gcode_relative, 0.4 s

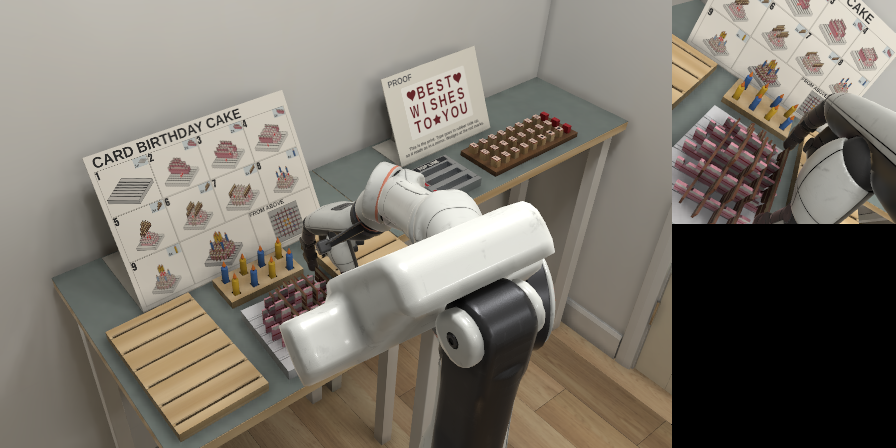R 537 -165 92, 0 0 -100, 100 -4 0, 64, tips 21 8 177, 22 124 178, 9 64 89, -14 61 80, -31 59 72. Base. Camera -234 387 973, 63 -46 -62, -59 -81 0

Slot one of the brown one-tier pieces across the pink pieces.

G91 G1 X-0.3 Y-0.1 Z-9.3 A0.0 B0.0 C0.0 S49.0
